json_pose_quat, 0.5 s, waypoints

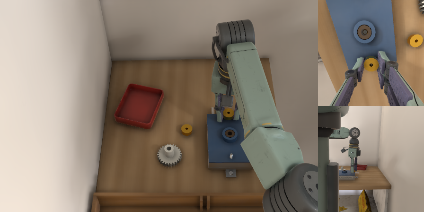R 600 -207 60, 0 0 -100, 98 -20 0, 25. Camera 691 514 992, 7 -62 -78, -100 -3 -6
{"arm": {"position": [0.600, -0.207, 0.060], "rotation": [0.001, -0.773, -0.634, 0.000], "gripper": 0.025}}

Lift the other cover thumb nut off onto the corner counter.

{"arm": {"position": [0.600, -0.207, 0.062], "rotation": [0.002, -0.774, -0.634, 0.001], "gripper": 0.040}}
